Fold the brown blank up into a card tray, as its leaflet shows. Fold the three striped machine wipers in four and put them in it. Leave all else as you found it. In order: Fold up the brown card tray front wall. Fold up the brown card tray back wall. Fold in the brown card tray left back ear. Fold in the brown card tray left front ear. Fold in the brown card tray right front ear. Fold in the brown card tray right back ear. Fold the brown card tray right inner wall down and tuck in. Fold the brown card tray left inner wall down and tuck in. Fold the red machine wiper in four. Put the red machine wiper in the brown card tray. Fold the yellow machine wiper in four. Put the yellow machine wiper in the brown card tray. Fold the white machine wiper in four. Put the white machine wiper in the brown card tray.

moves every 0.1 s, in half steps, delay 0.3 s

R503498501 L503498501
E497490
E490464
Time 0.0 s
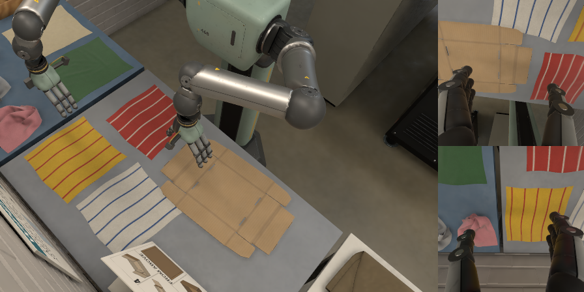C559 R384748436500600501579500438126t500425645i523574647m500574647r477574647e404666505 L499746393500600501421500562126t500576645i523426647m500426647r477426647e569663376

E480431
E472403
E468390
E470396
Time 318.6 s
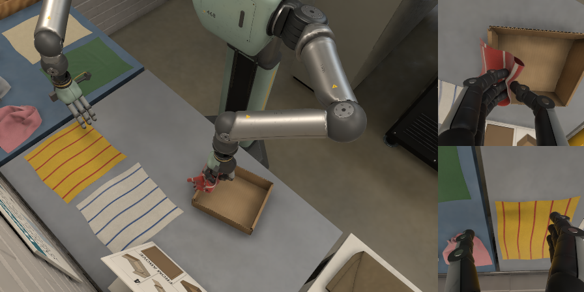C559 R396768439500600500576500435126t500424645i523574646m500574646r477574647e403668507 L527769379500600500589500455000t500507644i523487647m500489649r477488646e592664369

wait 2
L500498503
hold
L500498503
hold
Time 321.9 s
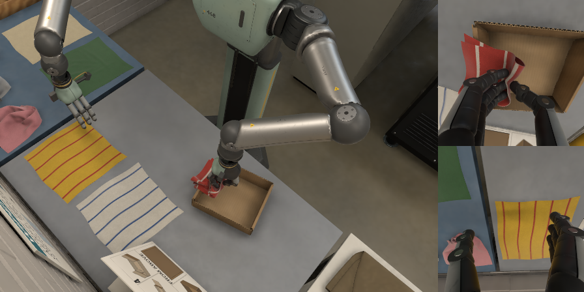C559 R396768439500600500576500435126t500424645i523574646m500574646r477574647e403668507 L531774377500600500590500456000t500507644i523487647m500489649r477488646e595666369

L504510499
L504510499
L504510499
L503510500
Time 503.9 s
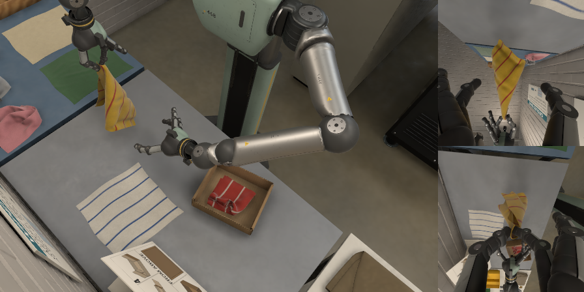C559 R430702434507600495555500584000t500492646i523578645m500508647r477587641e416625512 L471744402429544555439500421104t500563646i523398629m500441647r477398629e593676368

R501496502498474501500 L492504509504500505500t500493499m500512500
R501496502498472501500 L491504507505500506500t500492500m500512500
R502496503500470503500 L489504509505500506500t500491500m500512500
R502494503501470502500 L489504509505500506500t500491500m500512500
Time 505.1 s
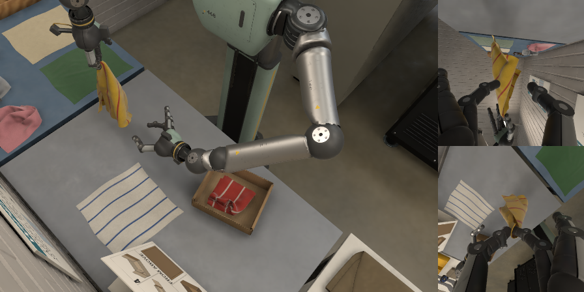C559 R430701435504600499493502600000t500492646i523578645m500508647r477587641e423617511 L464748407425529559438500421046t500537645i523398629m500474647r477398629e587686369

R501494502498468501500 L489506509503500508500t500498500r500499499
R502494503500470500500e511488494 L489504509505500506500m500501500r500499499
R501496504501470502500 L489504509505500506500t500492498i500503502m500511497r500501501
R501496502500470503500 L489504509505500506500t500498500i500500499m500498500r500500501
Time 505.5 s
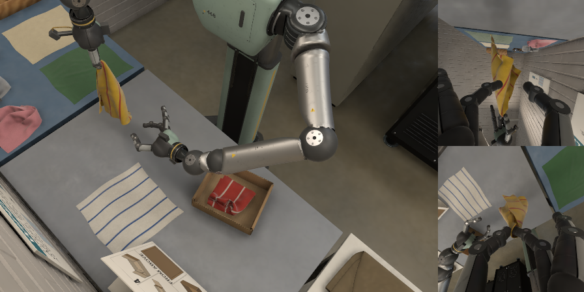C559 R430700434503600499469502595000t500492646i523578645m500508647r477587641e424615510 L461749408423523560439500421036t500531645i523397629m500477646r477399630e585691369

R501496502498470501500e501502494 L492506509504500505500t500498500i500499499m500496501
R502496503498472501500 L491504507504498505500
R502496503500474503500 L490504510505498506500
R501496502500474503500 L492504509504500505500
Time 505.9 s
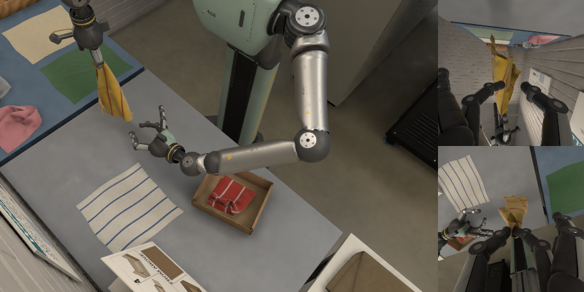C559 R430699434502600500448501585000t500492646i523578645m500508647r477587641e426613510 L458750410422517561438500421029t500526644i523399630m500480645r477398629e582695370

R501496502500476500500 L492502506504500505500
R502496503500478500500 L492502506504500505500
R502496503500480503500 L492504506504500505500
R501496502500480503500 L494504505
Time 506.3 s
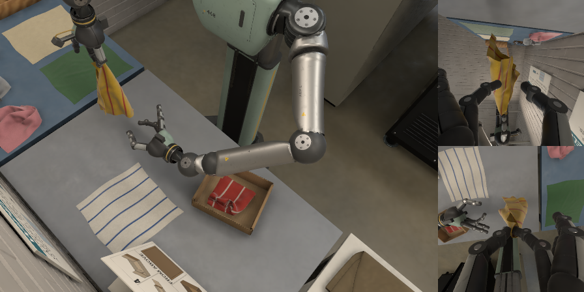C559 R430699434501600500434501575000t500492646i523578645m500508647r477587641e427612510 L456751411422513561439500421034t500526645i523397629m500476647r477397629e581699371

R501496502498482501500 L495502507501500504500
R502498503500486500500 L497500505501500504500
R501498504500488500500 L497502505
L498500504501500502500
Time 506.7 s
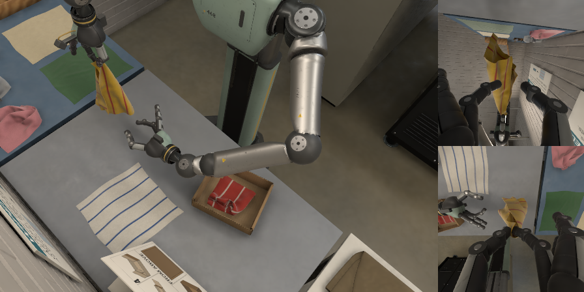C559 R430698434500600500421500562000t500492646i523578645m500508647r477587641e428611510 L454752412421509561439500421034t500526645i523397629m500475647r477397629e579702373

hold
L501498502
hold
hold
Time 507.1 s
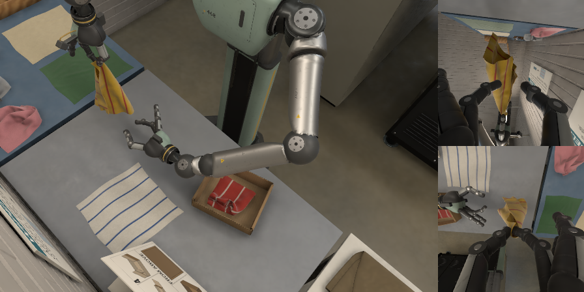C559 R430698435500600500417500556000t500492646i523578645m500508647r477587641e428611510 L453753412421507561439500421034t500526645i523397629m500475647r477398629e578703373

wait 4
L500498503
hold
hold
hold
L494492499500502500500t500497500m500503500
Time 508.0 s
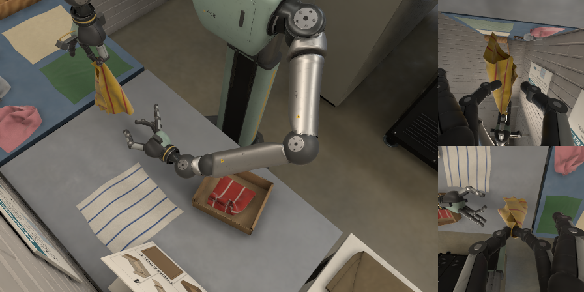C559 R430698435500600500417500556000t500492646i523578645m500508647r477587641e428611510 L453752412421507561439500421034t500526645i523397629m500475647r477398629e578704373

L486486498500506500500i500501501m500506499r500501501
L479480499500508500500t500499500m500501500r500500499
L476480499500510500500t500499500m500502500r500500499
L473478498500512500500m500499500r500499499
L472478500499512498500
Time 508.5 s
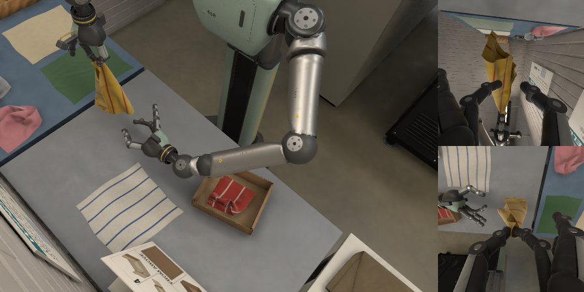C559 R430698435500600500417500556000t500492646i523578645m500508647r477587641e428611510 L452751412422506563437500422030t500525645i523397629m500478646r477398629e576703373

L471478505499514498500i500499500
L469478506500514500500
L469484509500514500500
L470486514500516500500
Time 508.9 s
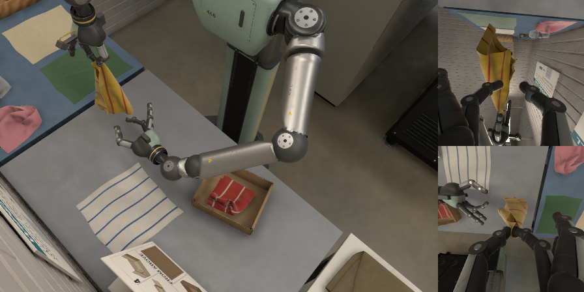C559 R430698435500600500417500556000t500492646i523578645m500508647r477587641e428611510 L446747412428507569431500428028t500524645i523398629m500478646r477397628e568701373

L471490518500512500500
L473494521500508500500
R502498503 L477498526
L478500527
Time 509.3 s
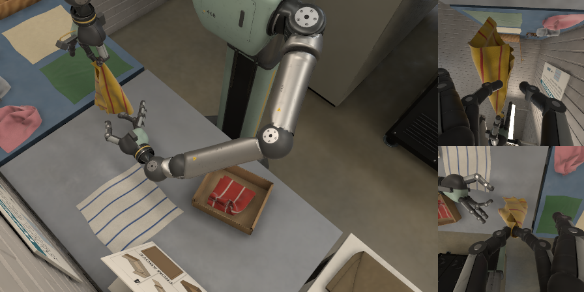C559 R430698435500600500417500556000t500492646i523578645m500508647r477587641e428611510 L439744413436507577423500436028t500524645i523398630m500478646r477397629e558700375

L481500528
L481500528
L484502528
L487502526
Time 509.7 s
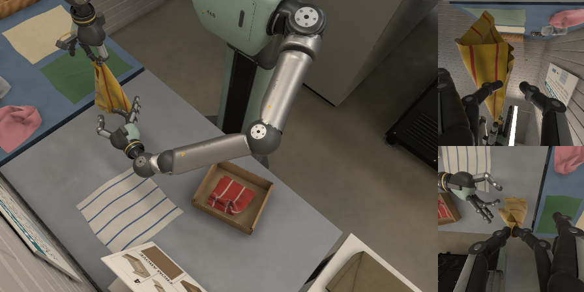C559 R430698435500600500417500556000t500492646i523578645m500508647r477587641e428611510 L433743418439507579421500439028t500524645i523398630m500478646r477397629e551701378

L490502523
L493500521
L497500512
hold
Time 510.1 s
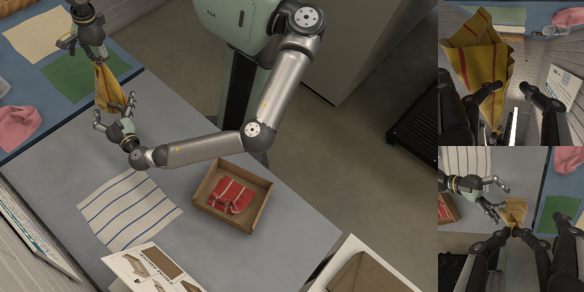C559 R430698435500600499417500556000t500492646i523578645m500508647r477587641e428611510 L429744423439507579421500439028t500524645i523399630m500478646r477397629e547702380

hold
hold
hold
hold
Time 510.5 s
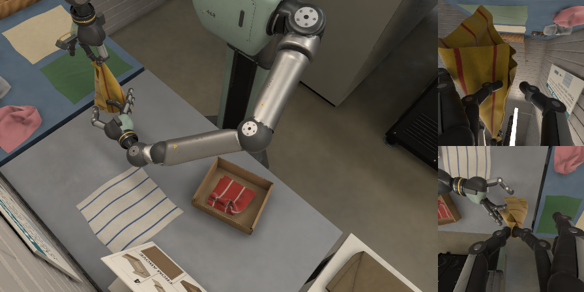C559 R430698435500600499417500556000t500492646i523578645m500508647r477587641e428611510 L428744427439507579421500439028t500524645i523399630m500478646r477397629e546702381

hold
hold
L504498499
hold
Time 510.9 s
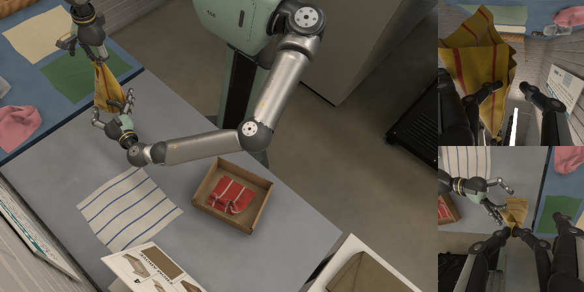C559 R430698435500600499417500556000t500492646i523578645m500508647r477587641e428611510 L428744427439507579421500439028t500524645i523399630m500478646r477397629e546702380

hold
hold
hold
hold
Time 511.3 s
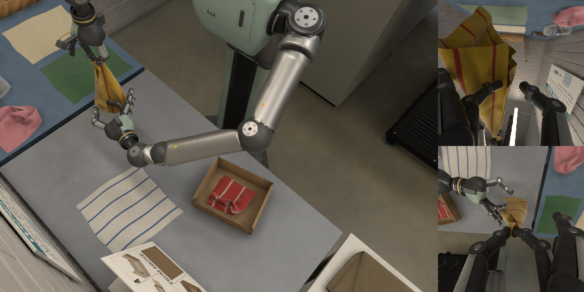C559 R430698435500600499417500556000t500492646i523578645m500508647r477587641e428611510 L428744426439507579421500439028t500524645i523399630m500478646r477397629e546702380

L501498504
L501496507t500497500m500503500
L501496507t500496500m500504500
hold
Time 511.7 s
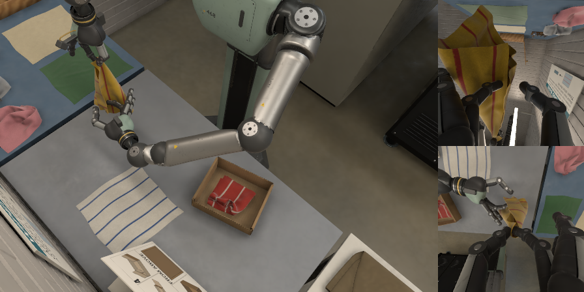C559 R430698435500600499417500556000t500492646i523578645m500508647r477587641e428611510 L428744426439507579421500439028t500524645i523399630m500478646r477397629e546702380

Lt500496500m500504500
Lt500496500m500504500
Lt500496500m500504500
Lt500496500m500504500
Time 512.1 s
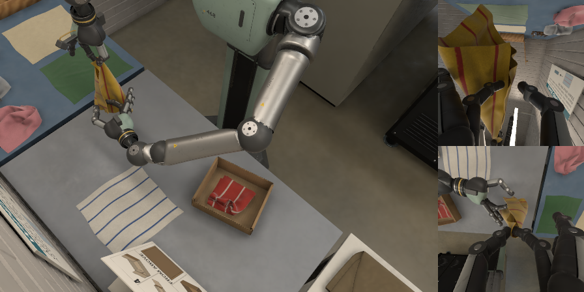C559 R430698435500600499417500556000t500492646i523578645m500508647r477587641e428611510 L428744427439507579421500439022t500521644i523399630m500481646r477397629e546702380

Lt500496500m500504500
Lt500496500m500504500
Lt500496500m500504500
Lt500496500m500504500
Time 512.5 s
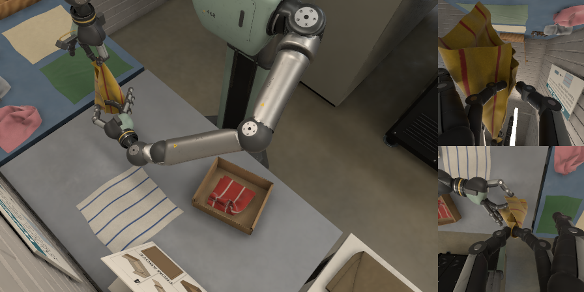C559 R430698435500600499417500556000t500492646i523578645m500508647r477587641e428611510 L428744427439507579421500439013t500516644i523399630m500486646r477397629e546702380

Lt500496500m500504500
Lt500496500m500504500
Lt500496500m500504500
Lt500496500m500504500
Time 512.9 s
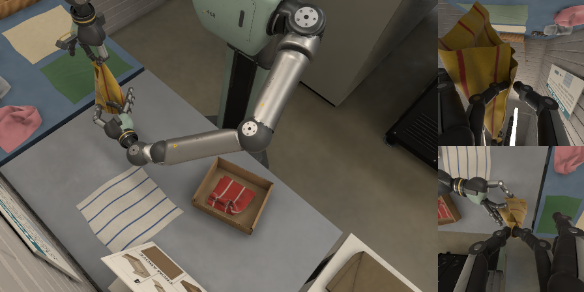C559 R430698435500600499417500556000t500492646i523578645m500508647r477587641e428611510 L428744427439507579421500439004t500512644i523399630m500490646r477397629e546702380

Lt500496500m500505500
Lt500495500m500506500
Lt500494499m500507499
Lt500497499m500505498
Lt500490496i500501500m500515493r500503503
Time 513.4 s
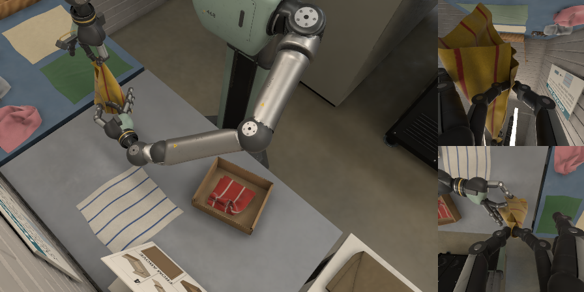C559 R430698435500600499417500556000t500492646i523578645m500508647r477587641e428611510 L428744427439507579421500439000t500510645i523399630m500493647r477397629e546702380

Lt500484492i500503503m500523487r500506505
Lt500481490i500506505m500528483r500506505
Li500507505m500528484r500506505
Li500507505r500506505
